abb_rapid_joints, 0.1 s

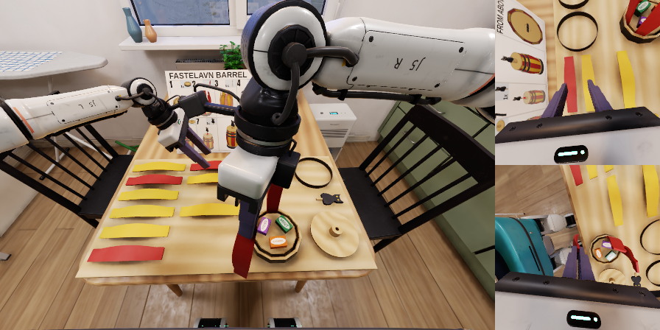R joints 99 19 -81 115 -67 90 32, 278 -1 232, -20 10 -97, 89 -40 -23, 5. L joints 86 37 -98 73 -68 63 -57, 572 137 92, 5 -45 -89, -100 -8 -1, 51. Torso joints 322. Base. Head 0 49. Camera 148 0 538, 66 0 -75, 0 -100 0
T_ROB_R: MoveAbsJ [98.5,19.4,-81.3,114.8,-67.0,89.6,31.7], vmax, fine, tool0;
T_ROB_R: g_MoveTo 4.9;
T_ROB_L: MoveAbsJ [86.4,36.7,-97.6,72.8,-68.0,62.9,-56.6], vmax, fine, tool0;
T_ROB_L: g_MoveTo 50.6;
Set_torso [321.7];
Set_base [0.0,0.0,0.0];
Set_head [-0.1,48.7];

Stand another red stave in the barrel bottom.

T_ROB_R: MoveAbsJ [100.1,20.4,-80.5,120.0,-67.2,92.2,28.0], vmax, fine, tool0;
T_ROB_R: g_MoveTo 0.0;
T_ROB_L: MoveAbsJ [85.8,26.3,-98.9,59.7,-69.3,67.2,-60.2], vmax, fine, tool0;
Set_base [-0.2,0.0,0.0];
Set_head [-0.3,48.7];
